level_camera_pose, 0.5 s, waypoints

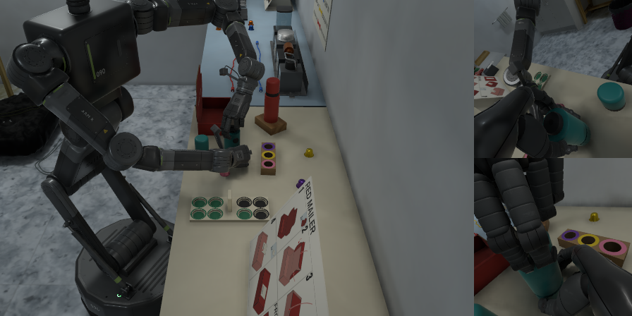R -12 954 1255, -27 64 71, 94 0 35, 51, tips 15 14 124, 24 81 126, 6 79 125, -10 43 56, -22 42 51. L -12 857 1264, 1 100 1, 50 -1 87, 53, tips 14 -14 125, 24 -82 126, 7 -82 126, -10 -41 58, -22 -40 53. Base. Camera 1778, 0 61 79, 100 0 0
R497739564473564571594500535051t500500500i500500500m500500500r500500500l500500500 L497714566501600501550499587053t500500500i500500500m500500500r500500500l500500500 B500500500

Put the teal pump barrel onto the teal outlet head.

R497739564473564572593500536036t502534491i499481497m500482495 L497714565500600500600500493035t502470493i498517498m499515497r500501501l501500502
